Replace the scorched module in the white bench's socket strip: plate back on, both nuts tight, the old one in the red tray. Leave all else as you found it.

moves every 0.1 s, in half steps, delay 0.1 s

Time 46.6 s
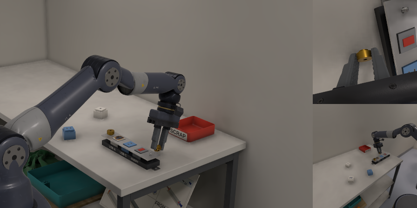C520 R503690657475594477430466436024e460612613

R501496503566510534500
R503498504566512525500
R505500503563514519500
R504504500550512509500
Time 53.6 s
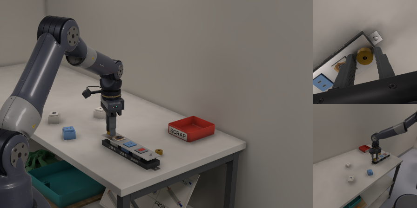C520 R462684677501600501477499597034e430584612

R501498498500612500500
R501498498500610500500
R499498497500612500500
R499498497500610500500
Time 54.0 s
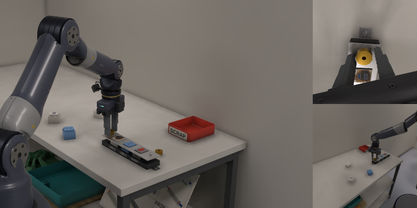C520 R462684677501600501558499582034e430584612

R499500497500608500500
R499498497500610500500
R499498497500610500500
R499498497500610500500
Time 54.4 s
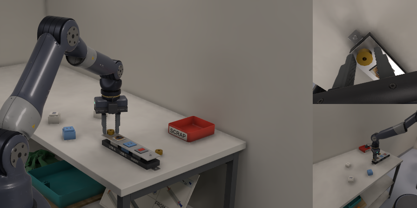C520 R462684677500600501599499514034e429584612

R499498497500610500500
R499498497500610500500
R499498497500610500500
R501498498500612500500
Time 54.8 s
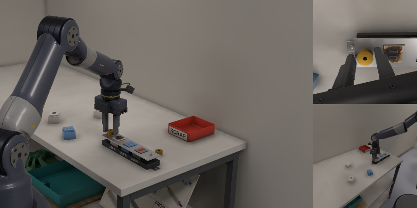C520 R462684677500600501577500436034e429584612

R501498498500612500500
R500498496500608500500
R499498497500608500500
R499498497500610500500
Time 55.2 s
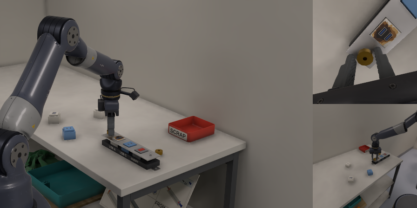C520 R462684677500600501504501400034e430584612

R499498497500610500500
R499498497500610500500
R501498498500610500500
R501498498500612500500
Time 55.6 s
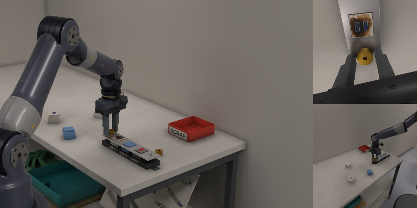C520 R462684677500600501429501430034e430584612

R499498497500610500500
R499498497498608499500
R499498497498594499466
R499498497500520500500
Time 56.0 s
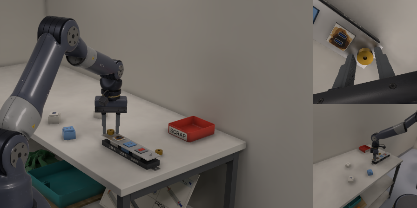C520 R462684677500600500400500504033e430584612

R499498497502436501500
R501498498502396501500
R501498498502390501500
R501498498502390501500
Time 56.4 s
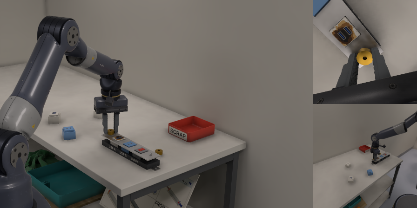C520 R462684677500600501408500460025e430584612

R501498498500388500500
R501498498500388500500
R501498498502390501500
R501498498502388501500
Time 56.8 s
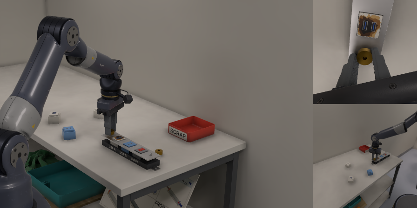C520 R462684677500600500468500405025e429584612

R501498498500390500500
R501498498500390500500
R501498498502390501500
R501498498502388501500
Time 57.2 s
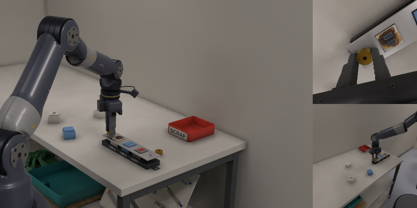C520 R462684677500600500549500413025e429584612

R501498498502390501500
R501498498502390501500
R501498498502390501500
R501498498502390501500
